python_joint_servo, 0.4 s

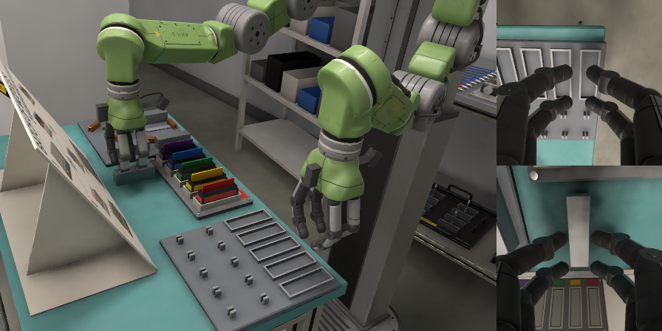R joints -13 29 28 42 138 122 61, 620 -76 46, 0 0 -100, 1 100 0, 23, tips 18 -19 145, 18 20 146, -18 20 146, -18 -20 146. L joints 19 -15 62 70 111 158 0, 453 328 95, 0 0 -100, 2 100 0, 13, tips 19 14 146, 18 -15 146, -18 -15 146, -18 15 146. Torso joints 788. Base. Camera 890 718 542, -51 -70 -51, -84 54 10
right.servo_j([-0.220, 0.507, 0.492, 0.731, 2.404, 2.137, 1.059])
right.gripper.move(0.023)
right.move_thumb(0.018, -0.019, 0.145)
right.move_index(0.018, 0.020, 0.146)
right.move_middle(-0.018, 0.020, 0.146)
right.move_ring(-0.018, -0.020, 0.146)
left.servo_j([0.340, -0.268, 1.088, 1.218, 1.943, 2.761, 0.008])
left.gripper.move(0.013)
left.move_thumb(0.019, 0.014, 0.146)
left.move_index(0.018, -0.015, 0.146)
left.move_middle(-0.018, -0.015, 0.146)
left.move_ring(-0.018, 0.015, 0.146)
torso.move(0.788)
base.move(0.000, 0.000, 0.000)

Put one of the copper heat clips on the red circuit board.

right.servo_j([-0.212, 0.501, 0.510, 0.728, 2.391, 2.158, 1.021])
right.gripper.move(0.022)
right.move_thumb(0.018, -0.018, 0.147)
right.move_index(0.018, 0.018, 0.147)
right.move_middle(-0.018, 0.018, 0.147)
right.move_ring(-0.018, -0.019, 0.147)
